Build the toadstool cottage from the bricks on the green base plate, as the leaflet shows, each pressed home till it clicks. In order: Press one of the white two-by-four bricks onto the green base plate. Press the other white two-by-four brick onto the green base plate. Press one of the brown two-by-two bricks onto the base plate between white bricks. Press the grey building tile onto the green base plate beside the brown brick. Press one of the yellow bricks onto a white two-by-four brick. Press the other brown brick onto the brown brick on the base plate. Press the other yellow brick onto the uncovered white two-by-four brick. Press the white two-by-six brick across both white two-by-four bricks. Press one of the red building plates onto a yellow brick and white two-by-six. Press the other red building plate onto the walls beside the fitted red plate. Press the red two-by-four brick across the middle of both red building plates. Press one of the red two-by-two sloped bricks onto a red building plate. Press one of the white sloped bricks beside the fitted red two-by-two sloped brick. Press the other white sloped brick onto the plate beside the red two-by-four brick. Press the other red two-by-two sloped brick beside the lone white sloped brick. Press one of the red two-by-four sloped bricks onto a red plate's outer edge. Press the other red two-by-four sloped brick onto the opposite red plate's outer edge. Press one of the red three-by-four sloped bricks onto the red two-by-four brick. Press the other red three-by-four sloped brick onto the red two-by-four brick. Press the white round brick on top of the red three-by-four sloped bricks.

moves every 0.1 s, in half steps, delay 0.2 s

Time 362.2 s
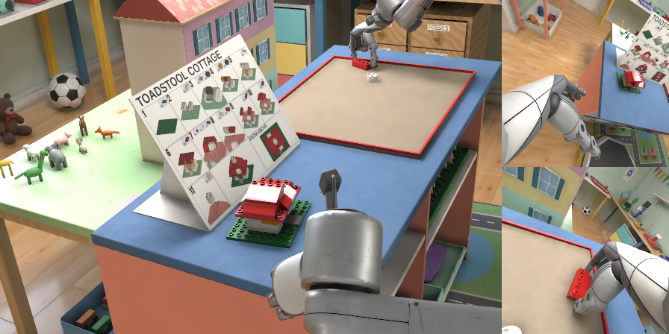C528 R572670732500600500445500584041t512509634i516583635m507547578r489543570e630568657 L512633423549557566584450480104t509510633i525388635m506387635r489387631e591607365

R503506501t502533494m500500497r500500497
Rt502533495m500500497r500500497
Rt502532495m500500497r500501497
Rt502532495m500500497r500501497
Rt502533495m500500497r500501497
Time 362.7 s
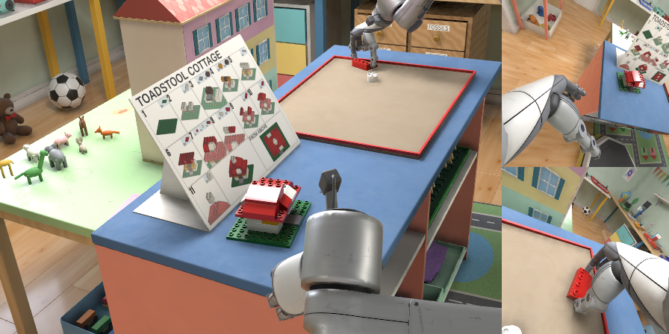C528 R572670732500600500445500584039t512510634i516583635m507547573r489543565e630568657 L512633423549557566584450480104t509510633i525388635m506387635r489387631e591607365

Rt502533495m500501497r500501498
R503496501t502533495
R503476501t502533495r500502499
R501452496t502533495
R496428487500498500500t502533495
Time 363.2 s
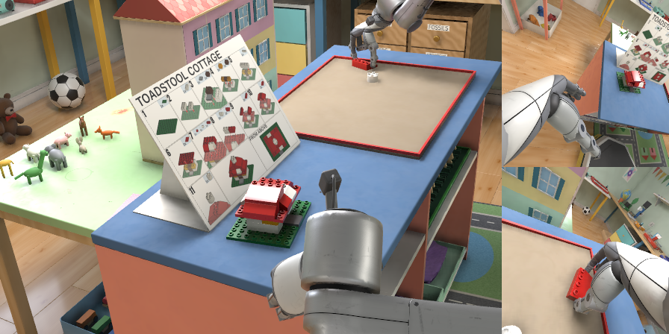C528 R572670732500600500445500584040t512510634i516583635m507548568r489545561e631567657 L512633423549557566584450480104t509510633i525388635m506387635r489387631e591607365

R484416465500494500500t502533495
R468414437497492499500t502533495
R453430410497492499500t502533495
R445452392500490500500t502533495
R441476383500490500500t502533495
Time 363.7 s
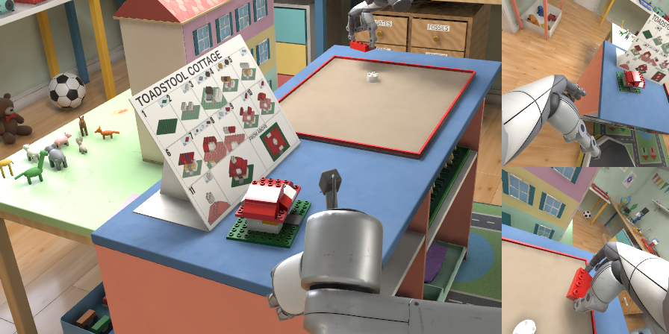C528 R568651725500600500443500582040t512510634i516583635m507548568r489547560e642558653 L512633423549557566584450480104t509510633i525388635m506387635r489387631e591607365

R439492377498490501500t502533495
R441502374498488501500t502533495
R443504374498488501500t502533495
R447504374498488501500t502533495
R448506372496488501500t502533495e477518512
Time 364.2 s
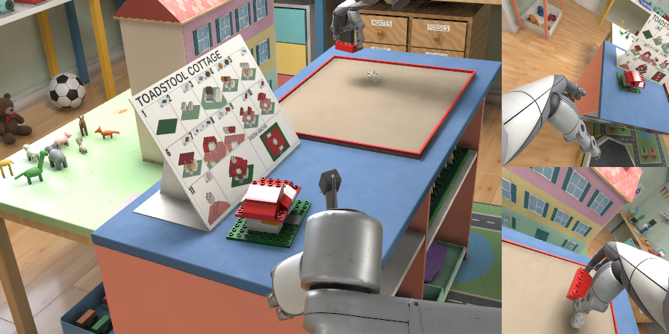C528 R553643694500600501435499576040t512510634i516583635m507548568r489547560e647555651 L512633423549557566584450480104t509510633i525388635m506387635r489387631e591607365

R450506371498488501500t502533495
R452504371498488501500t502533495
R455504372498488501500t502533495
R456504371498488501500t502533495
R458504369498486501500t502533495
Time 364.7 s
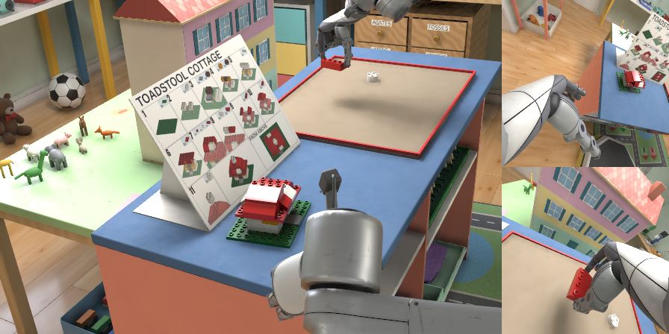C528 R540644661500600501428499569040t512510634i516583635m507548568r489547560e641558653 L512633423549557566584450480104t509510633i525388635m506387635r489387631e591607365

R460502368498486501500t502533495
R460502370497488499500t502533495
R460504370497488499500t502533495
R460504370500488500500t502533495
R462502369500488500500t502533495e371542480
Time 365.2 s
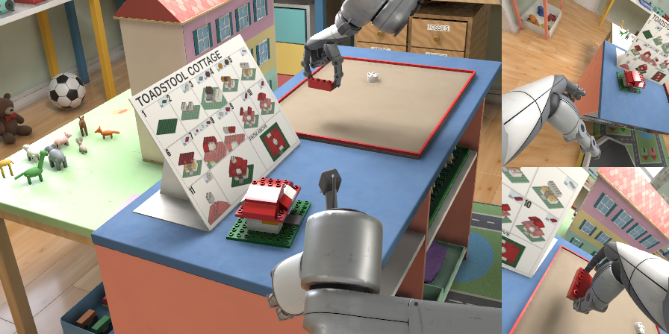C528 R529643626500600500421500561040t512510634i516583635m507548568r489547560e624565656 L512633423549557566584450480104t509510633i525388635m506387635r489387631e591607365

R461502372498488501500t502533495e369536468
R458500371498488501500t502533495e365536457
R456502371498488501500t502533495e362536441
R455502372500488500500t502533495
R454502370500488500500t502533495
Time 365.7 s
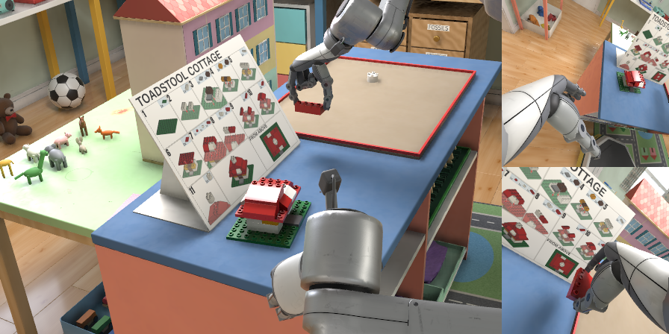C528 R518644592500600500415500552040t512510634i516583635m507548568r489547560e593575651 L512633423549557566584450480104t509510633i525388635m506387635r489387631e591607365

R453502372498488501500t502533495
R451502375498490501500t502533495e388524399
R450502376498490501500t502533495e398514391
R453502381498490501500t502533495
R459504398499492503500t502533495
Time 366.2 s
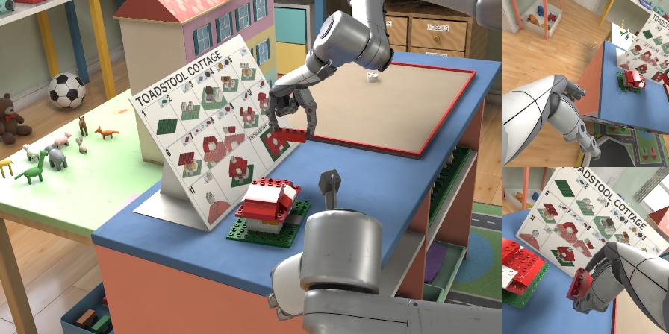C528 R505644558500600500410500544040t512510634i516583635m507548568r489547560e563582631 L512633423549557566584450480104t509510633i525388635m506387635r489387631e592607364

R467504420499494503500t502533495
R476508443t502533495
R486510465t502533495
R494514483t502533495
R499514498t502533495
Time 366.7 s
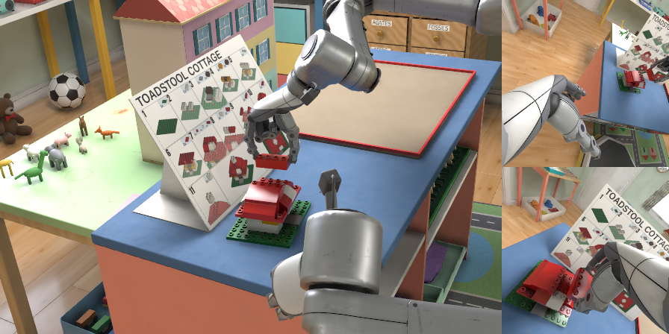C528 R495645533500600500407500538040t512510634i516583635m507548568r489547560e547585610 L512633423549557566584450480104t509510633i525388635m506387635r489387631e591608364

R501510502t502533495
Rt502533495
R503502501t502533495
Rt502533495
Rt502533495
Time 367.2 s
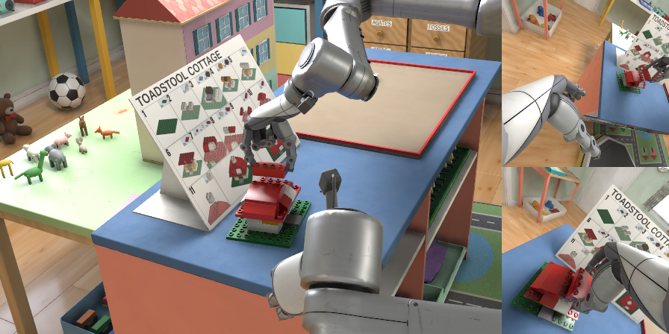C528 R494647530500600500407500538040t512510634i516583635m507548568r489547560e546587608 L512633423549557566584450480104t509510633i525388635m506387635r489387631e592608364

Rt502533495
Rt502533495
Rt502533495
R501498504t502533495
Rt502533495
R503498503t502533495
Rt502533495
Rt502533495
R501502502t502533495
R500508500502500499500t502533495
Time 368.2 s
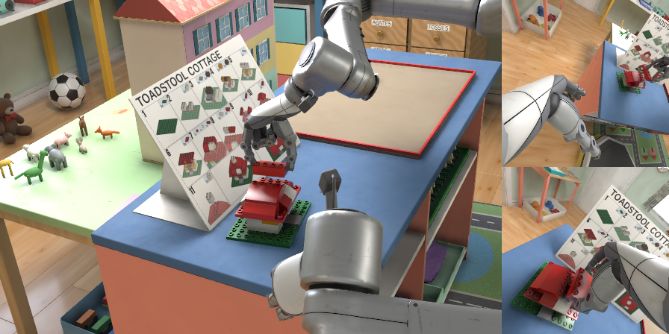C528 R494646530500600500407500538040t512510634i516583635m507548568r489547560e546587608 L512633423549557566584450480104t509510633i525388635m506387635r489387631e591608364

R502516499t502533495
R502524499t502533495
R501526502t502533495
R501522502t502533495
R502514499t502533495
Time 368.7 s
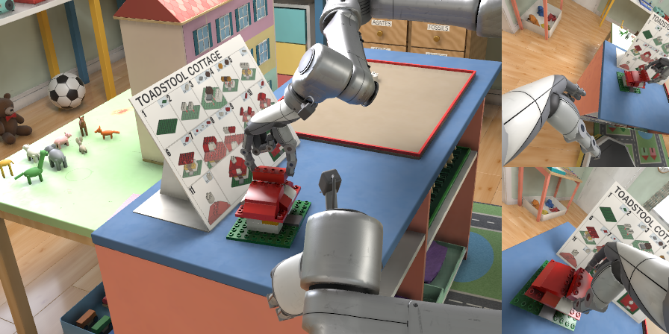C528 R494650530500600501407500538040t512510634i516583635m507548568r489547560e545589607 L512633423549557566584450480104t509510633i525388635m506387635r489387631e591608364

R502508499t502533495
Rt502533495
R503504501t502533495
Rt502533495
Rt502533495
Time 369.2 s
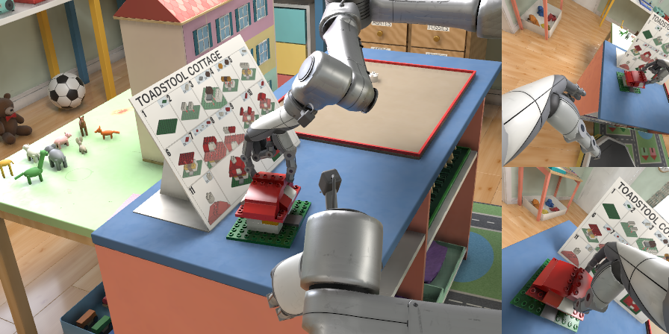C528 R494653530500600501407500538040t512510634i516583635m507548568r489547560e545591606 L512633423549557566584450480104t509510633i525388635m506387635r489387631e591608364

Rt502533495
Rt502533495
R501502502497502499500t502533495
R501502502496502499500t502533495
R501504502t502533495
R503504501t502533495
R503506501t502533495
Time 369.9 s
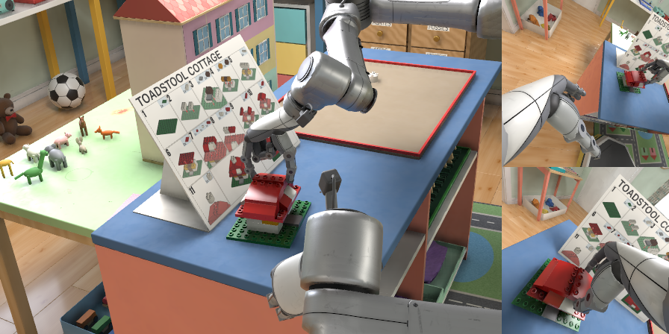C528 R494653530501600499408501539040t512510634i516583635m507548568r489547560e545591607 L512633423549557566584450480104t509510633i525388635m506387635r489387631e591608364

R503508501t502533495
R503510501t502532495
R503512501t502533495
R503516501t502533495
R503520501t502533495
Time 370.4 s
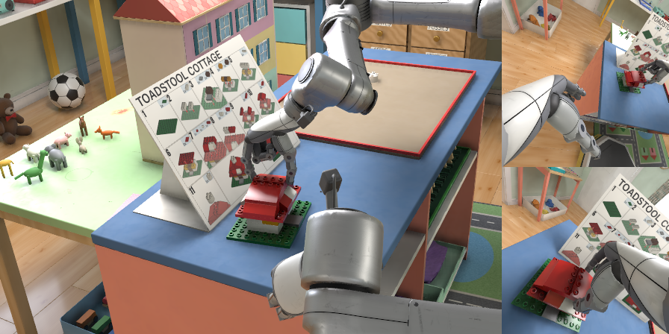C528 R494654529500600499408501539040t512510634i516583635m507548568r489547560e545592607 L512633423549557566584450480104t509510633i525388635m506387635r489387631e591608364

Rt502533495
Rt502533495
Rt502532495
Rt502532495
Rt502524497i503476495
R503512503t500508500i501492499
R503506503t500500501i500501500
R503504501t500499500
R503500501
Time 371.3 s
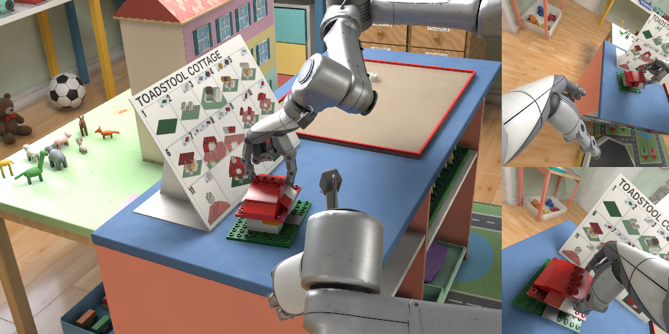C528 R494654529500600499408501539041t512509634i516583635m507548568r489547560e545593607 L512633423549557566584450480104t509510633i525388635m506387635r489387631e591608365

R503496503i500501500
Rt500498500i500502500
R503496503t499494500i500509500m500499503r500499503
R503496501t499493500i500512500m500499507r500499506
R501484502t499496500i500508500m500498508r500499506
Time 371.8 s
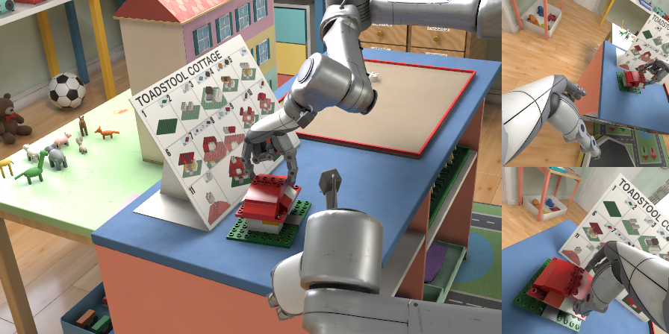C528 R494654529500600499408501539045t511506634i516587635m507548568r489547560e545592607 L512633423549557566584450480104t509510633i525388635m506387635r489387631e591608364

R501474502t500501500i500496500m500500509r500498508e495482491
R506480504t501506500i500490500e496482489
R509494508502500499500t501509500i500488500
R510502509t502510500i500489500
R506498506t502510500i500489500
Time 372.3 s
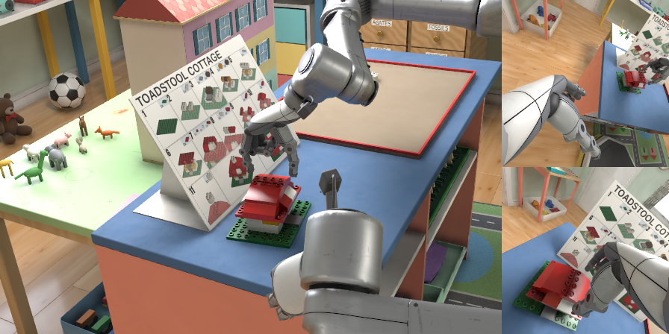C528 R494650530500600499408501539047t511505634i516588635m507547580r489544571e545589607 L512633423549557566584450480104t509510633i525388635m506387635r489387631e591608364

R506502504t502510500i500489500
Rt501509500i500489500
Rt501508500i500489500
Rt501508500
Rt502509500i501495500
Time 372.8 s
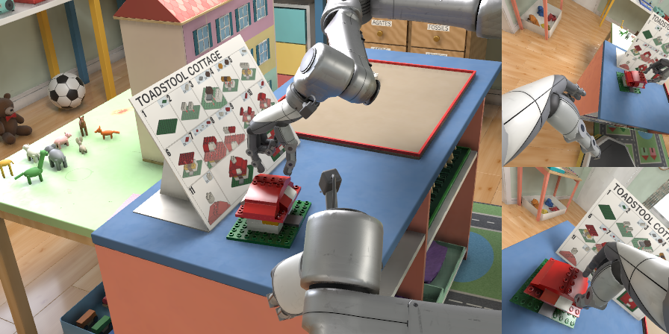C528 R495650531501600499408501539023t514520634i516571636m507547580r489544571e546589608 L512633423549557566584450480104t509510633i525388635m506387635r489387631e591608364

Rt502510500i501496500
Rt502511500
Rt500502499i500495499
Rt501511497i502487496m500500498r500500498
Rt500501500i500501500m500499500r500499500
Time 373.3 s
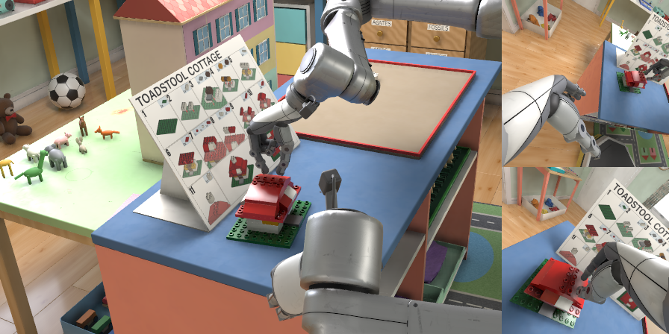C528 R495650531501600500408501539005t516534634i517563636m507547580r489544571e546589608 L512633423549557566584450480104t509510633i525388635m506387635r489387631e591608364

Rt500501501
R503500503t500499502m500500501r500500501
Rt500505498i500494498m500500499r500501500
R503502501t501515495i502484494m500500497r500500497
Rt500500501i500502501m500500501r500500501
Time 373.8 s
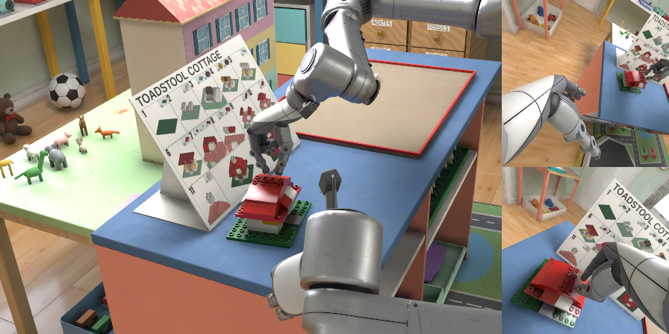C528 R495649531501600500408501539001t516537634i517562635m507547580r489543571e546589608 L512633423549557566584450480104t509510633i525388635m506387635r489387631e591608364

Rt499496502m500500501r500500501
Ri499507502
hold
hold
hold
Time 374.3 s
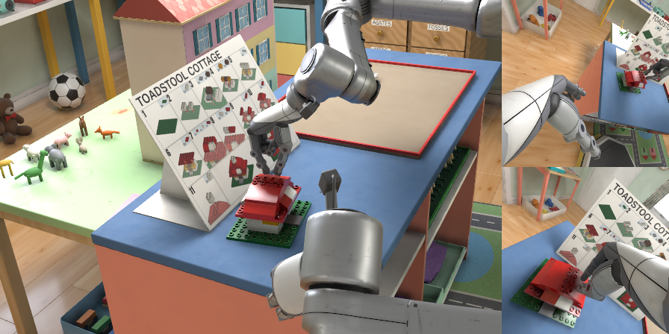C528 R495650531501600500408501539000t517538634i517562635m507547580r489544571e546589608 L512633423549557566584450480104t509510633i525388635m506387635r489387631e591608364

R503508503
R503514501501502502500
R503518501
R503520501
R501524502
R501528502
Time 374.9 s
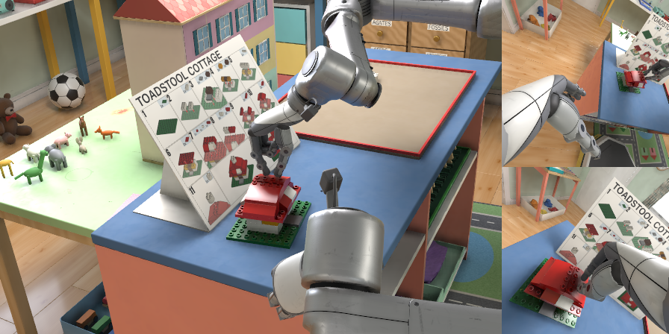C528 R495651531500600500408500539000t517539634i517563635m507547580r489544571e546590608 L512633423549557566584450480104t509510633i525388635m506387635r489387631e591608364

R501532502
R503536503
R503540503
R503544501
Ri500502501
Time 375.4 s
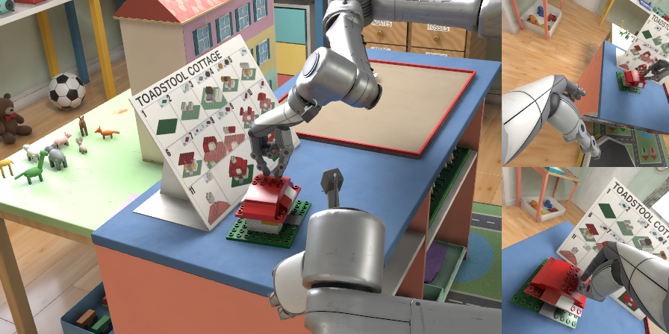C528 R495651531499600499408499539000t516538634i517562635m507547580r489544571e545591608 L512633423549557566584450480104t509510633i525388635m506387635r489387631e591608365

R501542502t500502500i500498500
R501542502t500507498i501494498m500500497r500500497
Rt500508498i501493497
R503538501t500507499i501494498
R499520503t500503500i500499500
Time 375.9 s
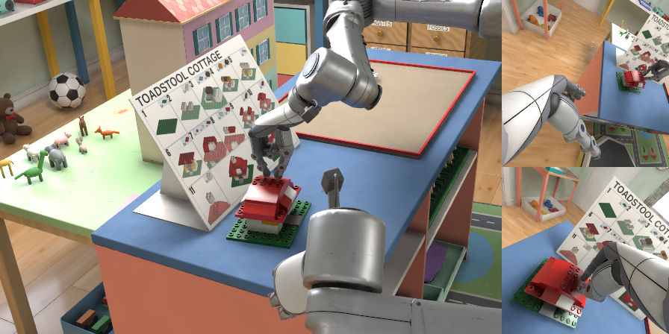C528 R496651531499600499408500539000t517539633i517560635m507547578r489544570e546591608 L512633423549557566584450480104t509510633i525388635m506387635r489387631e591608365

R497500503t499497501i499506502m500500502r500500502
R499480504t499494501i499508502r500500503
R506462511t499495501m500500502e500474500
R518458540501502502500t499494501i499507501m500500501e513466521
R527468573500504500500t499492500i499508500
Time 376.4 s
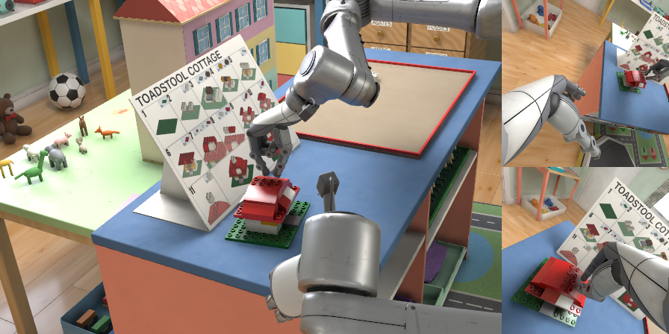C528 R495649530501600500408501539001t516538634i517563635m507547579r489543571e545590607 L511634423549557566584450480104t509510633i525388635m506387635r489387631e591609365

R534484607499508498500t498490500i499510500
R540492624500510500500t498489500i499511500
R544498631500512500500t499490500i500511500e574486589
R547502632500514500500e583480584
R547502632500516500500
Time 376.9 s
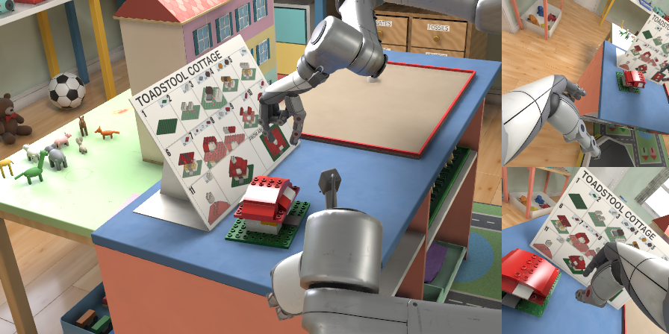C528 R503643554500600499410500544021t514525634i516576636m507547580r489544571e557584625 L512633423549557566584450480104t509510633i525388635m506387635r489387631e591608364

R547502632501516497500
R548500629501516497500
R552502628502516499500
R552504630500516500500
R554504629500516500500
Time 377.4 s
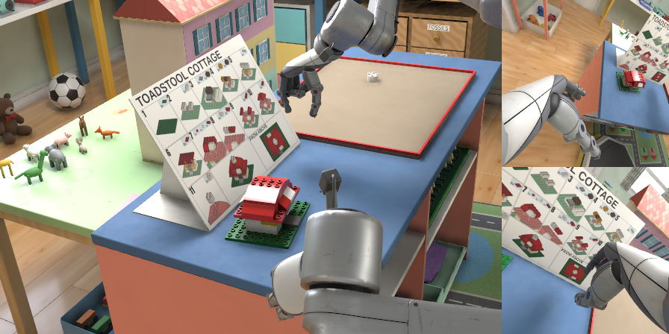C528 R515643587500600499417500556028t514520634i516582635m507547580r489544571e584578646 L512633423549557566584450480104t509510633i525388635m506387635r489387631e591608364

R556502627500518500500
R557502626502518499500
R557502626502518499500
R559502626500518500500
R563502624500518500500
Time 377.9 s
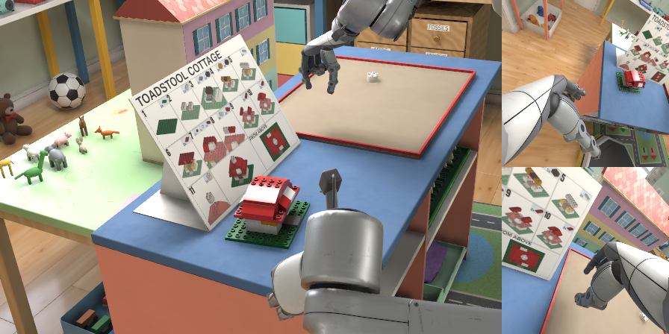C528 R529643620500600500427500568028t514520634i516582635m507547580r489544571e615569656 L512633423549557566584450480104t509510633i525388635m506387635r489387631e591608364

R565504624500518500500
R566504621500516500500e576474487
R566502621500516500500
R568502621502516499500
R573504621502518499500
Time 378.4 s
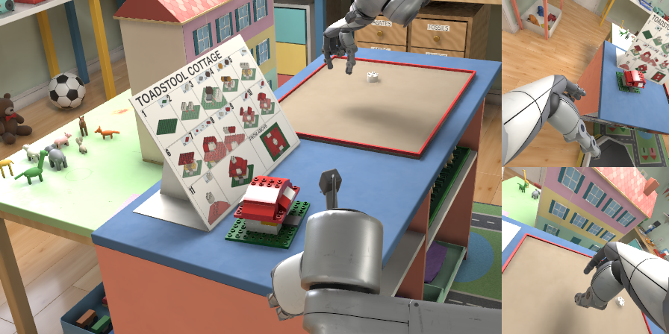C528 R545643651500600499438501579028t514520634i516582635m507547580r489544571e640559653 L512633423549557566584450480104t509510633i525388635m506387635r489387631e591608365

R572506619500516500500
R572508619500516500500e533490487
R571520617502514499500e523496492
R569534612502514499500e510500499
R558550590502512499500
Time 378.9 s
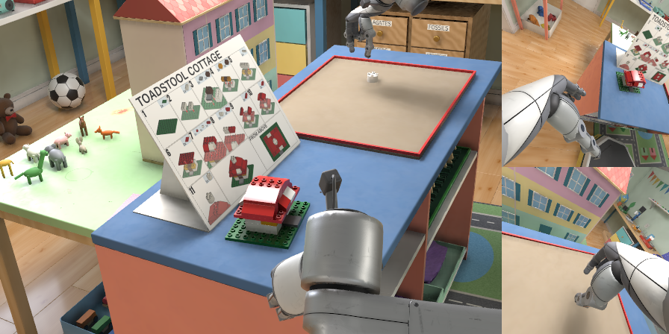C528 R563644682500600499450501587028t514520634i516582635m507547580r489544571e655553648 L512633423549557566584450480104t509510633i525388635m506387635r489387631e591608365

R544560567500510500500
R526562540500506500500
R513554519502504499500
R504538507
R501526502
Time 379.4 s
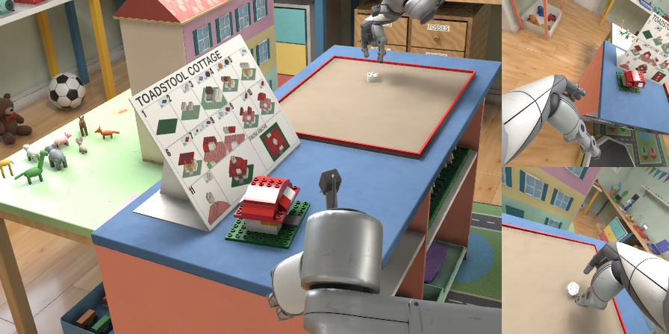C528 R574656700501600499457501590028t514520634i516582635m507547580r489544571e653555649 L512633423549557566584450480104t509510633i525388635m506387635r489387631e591608365

R501514502
R501510502
hold
hold
hold
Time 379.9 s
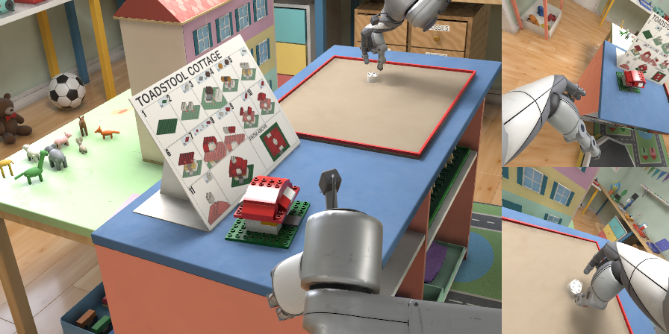C528 R574661701501600500458500591028t514520634i516582635m507547580r489544571e651557651 L512633423549557566584450480104t509510633i525388635m506387635r489387631e591608365

hold
hold
R503504501
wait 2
R501504502
hold
R501508502
R501520502499502503500
R501532502t501503500i500498500
R503538503t501506500i500495500
R503536501i500495500
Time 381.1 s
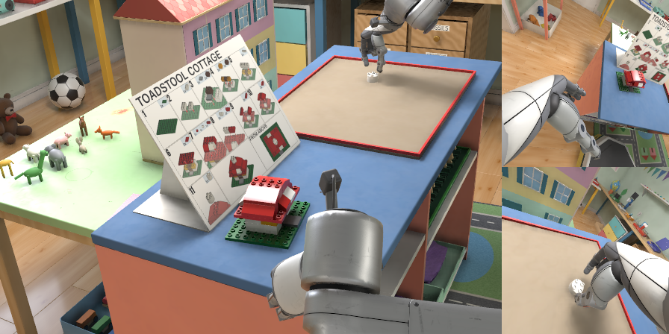C528 R574663701500600500459500591028t514520634i516582635m507547580r489544571e650558651 L512633423549557566584450480104t509510633i525388635m506387635r489387631e591608365

R503526501t501504500i500495500
R503516501t501504500i500495500
R501510502i500495500
R501508502t501504500i500495500
Rt500501500i500498500
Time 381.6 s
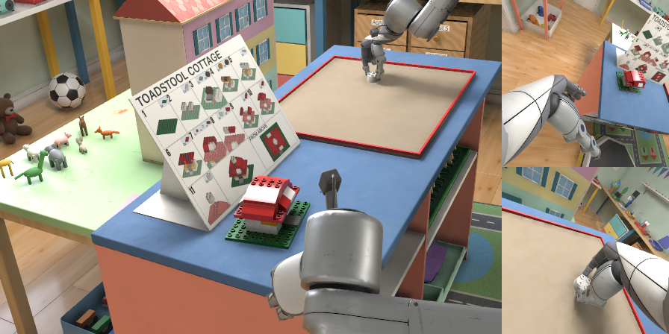C528 R574669701500600499459500591017t515528634i517574636m507547580r489544571e647560653 L512633423549557566584450480104t509510633i525388635m506387635r489387631e591608365

R503506501t501511497i502488497m500500499r500500498
Rt502523493i503477492m500500497r500500497
Rt503530489i505470488m500500496r500500497
Rt502529490r500500497
Rt503530489i502470488m500500497r500500497
R501502502t503529490m500500497r500500497
